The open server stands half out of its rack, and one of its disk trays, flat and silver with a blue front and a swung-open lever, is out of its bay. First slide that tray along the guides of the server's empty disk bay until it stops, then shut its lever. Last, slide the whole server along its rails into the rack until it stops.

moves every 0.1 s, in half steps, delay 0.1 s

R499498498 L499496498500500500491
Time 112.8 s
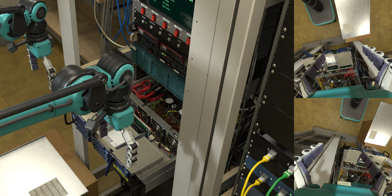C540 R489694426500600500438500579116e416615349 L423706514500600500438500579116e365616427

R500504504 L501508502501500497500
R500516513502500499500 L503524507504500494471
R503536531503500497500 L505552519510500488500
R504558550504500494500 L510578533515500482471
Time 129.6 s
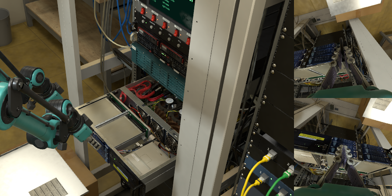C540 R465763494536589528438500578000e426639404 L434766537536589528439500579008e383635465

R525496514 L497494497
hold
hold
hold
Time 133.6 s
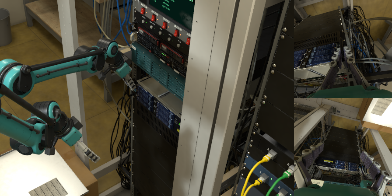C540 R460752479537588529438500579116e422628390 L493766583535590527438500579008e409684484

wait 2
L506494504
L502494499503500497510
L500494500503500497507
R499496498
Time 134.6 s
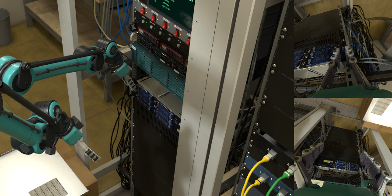C540 R460752479537588529438500579116e422628390 L493766584536589528439500579015e408680483

L464466466
L446456454500500500540
L435450441
L430450432500500500540
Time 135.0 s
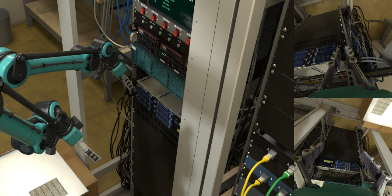C540 R460752479537588529438500579116e421628390 L487761579536589528438500579022e404666480

L430452428500500500540
L436456430501500502540
L448464440499500503540
L462474456499500503523
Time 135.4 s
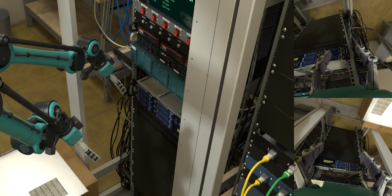C540 R460752479537588529438500579116e422628390 L475753567536589529438500579110e398650472

L478484474
hold
hold
hold
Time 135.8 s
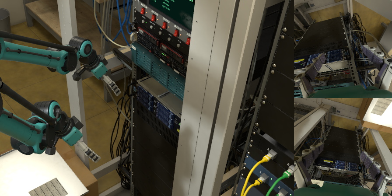C540 R460752479537588529438500579116e422628390 L472752564536589528438500579116e396647470

hold
hold
hold
hold
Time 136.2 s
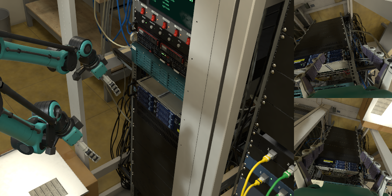C540 R460752479537588529438500579116e422628390 L472752564535589528438500579116e396647470

hold
hold
hold
hold
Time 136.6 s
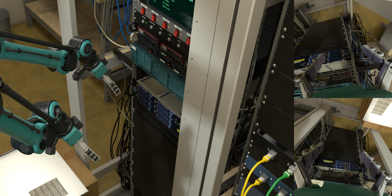C540 R460752479537588529438500579116e422628390 L472752564535589528438500579116e396647470

hold
hold
hold
hold
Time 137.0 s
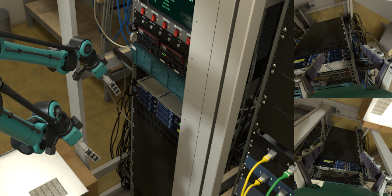C540 R460752479537588529438500579116e422628390 L472752564535589528438500579116e396647470

hold
hold
hold
hold
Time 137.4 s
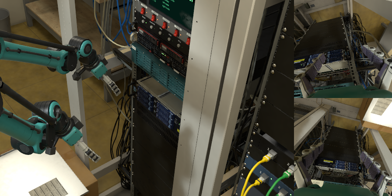C540 R460752479537588529438500579116e422628390 L472752564535589528438500579116e396647470

done
